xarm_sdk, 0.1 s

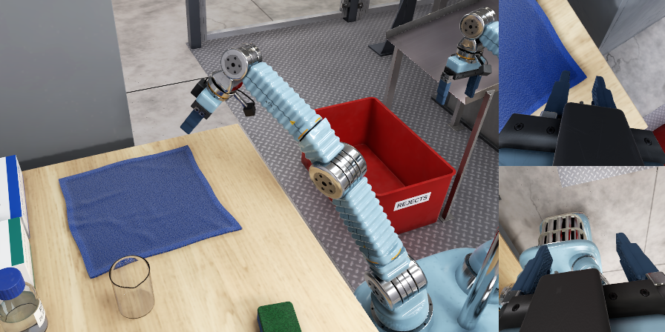R 424 -202 920, 0 0 -100, 0 -100 0, 94. L 476 580 985, 32 47 -83, 74 -66 -9, 35. Camera -541 855 1719, 71 -30 -64, -38 -93 1
right.set_servo_cartesian([424.4, -202.4, 920.0, 180.0, 0.1, 0.0])
right.set_gripper_position(850)
left.set_servo_cartesian([476.5, 579.9, 985.5, -173.8, -33.8, 44.9])
left.set_gripper_position(313)

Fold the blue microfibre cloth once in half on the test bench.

right.set_servo_cartesian([424.5, -202.3, 920.0, 180.0, 0.1, 0.0])
left.set_servo_cartesian([488.1, 589.1, 953.1, -173.8, -33.2, 44.9])
